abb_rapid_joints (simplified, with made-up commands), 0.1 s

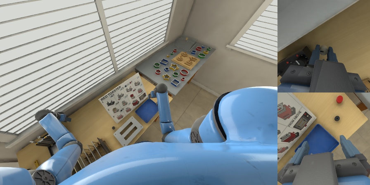R joints 9 0 117 0 -100 -1, 478 -276 162, 29 -4 -96, -13 -99 0, 94. L joints 37 21 77 7 -91 -47, 505 498 87, 17 -3 -99, -19 -98 0, 25. Torso joints 760. Base. Camera 98 -20 874, 54 -15 -83, -27 -96 0
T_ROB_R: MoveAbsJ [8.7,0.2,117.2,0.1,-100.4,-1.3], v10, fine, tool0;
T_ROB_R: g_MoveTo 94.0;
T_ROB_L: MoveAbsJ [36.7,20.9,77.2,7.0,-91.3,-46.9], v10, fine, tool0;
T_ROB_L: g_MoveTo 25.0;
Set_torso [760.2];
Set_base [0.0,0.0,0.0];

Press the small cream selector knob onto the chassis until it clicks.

T_ROB_R: MoveAbsJ [8.7,0.3,117.2,0.1,-100.4,-1.3], v10, fine, tool0;
T_ROB_L: MoveAbsJ [39.6,23.5,79.2,7.8,-97.6,-57.5], v300, fine, tool0;
T_ROB_L: g_MoveTo 1.2;
Set_base [-0.1,0.1,0.0];
